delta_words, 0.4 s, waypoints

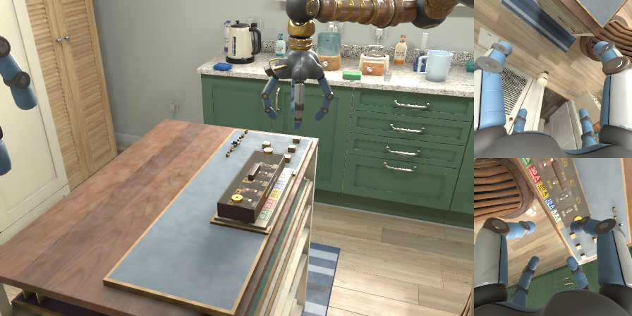R 155 432 1078, 0 100 0, 7 0 100, 100, tips 0 -60 179, 59 0 179, 0 60 179, -60 0 179. L -296 153 355, 0 100 0, 49 0 87, 195, tips 0 110 179, 110 0 179, 0 -110 179, -110 0 179. Base. Camera 664, -1 46 89, 100 2 0

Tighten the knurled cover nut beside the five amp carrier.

R right 1 tipaway 0 open 1t500500500i500500500m500500500r500500500 L right 0 tipaway 0 B500500500
